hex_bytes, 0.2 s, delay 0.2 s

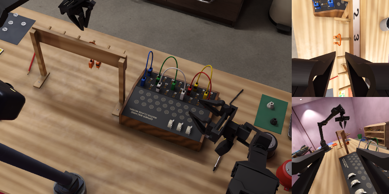R 199 1043 684, -84 2 55, 53 26 81, 66. L -167 1008 981, 11 95 -28, -45 -20 -87, 19. Camera 1271, 4 82 57, 100 -4 0

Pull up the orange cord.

8008008008008008000007F97F681D800800800B31
